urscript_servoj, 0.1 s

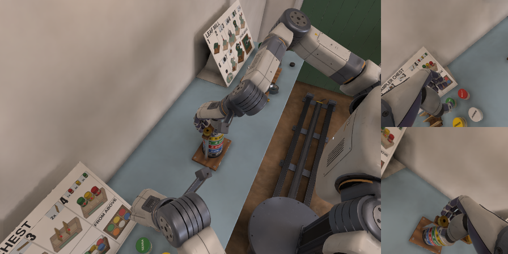R joints 112 4 -95 98 -105 88 -84, 499 103 1062, 0 0 -100, 100 -3 0, 28, tips 15 26 124, 21 68 125, 4 69 125, -12 66 121, -28 68 110. L joints 104 86 -85 115 82 -74 28, 489 404 1067, 0 0 -100, -100 5 0, 41, tips 15 -19 124, 21 -74 125, 4 -75 125, -13 -75 122, -28 -77 110. Torso joints 655. Base. Camera 311 505 1657, 33 -52 -79, -87 -50 -3
servoj([1.9542, 0.0670, -1.6507, 1.7027, -1.8387, 1.5324, -1.4653]) # right
rq_move(180) # right
set_thumb([0.015, 0.026, 0.124]) # right
set_index([0.021, 0.068, 0.125]) # right
set_middle([0.004, 0.069, 0.125]) # right
set_ring([-0.012, 0.066, 0.121]) # right
set_little([-0.028, 0.068, 0.110]) # right
servoj([1.8163, 1.4967, -1.4872, 2.0080, 1.4329, -1.2865, 0.4878]) # left
rq_move(147) # left
set_thumb([0.015, -0.019, 0.124]) # left
set_index([0.021, -0.074, 0.125]) # left
set_middle([0.004, -0.075, 0.125]) # left
set_ring([-0.013, -0.075, 0.122]) # left
set_little([-0.028, -0.077, 0.110]) # left
set_torso([0.655])
set_base([0.000, 0.000, 0.0000])

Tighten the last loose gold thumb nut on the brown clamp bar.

servoj([1.8870, 0.2182, -1.6002, 1.7835, -1.8465, 1.2553, -1.9642]) # right
rq_move(177) # right
set_index([0.021, 0.069, 0.125]) # right
set_middle([0.004, 0.070, 0.125]) # right
set_ring([-0.012, 0.069, 0.121]) # right
set_little([-0.028, 0.072, 0.109]) # right
set_little([-0.028, -0.077, 0.109]) # left
set_base([0.000, 0.000, 0.0001])
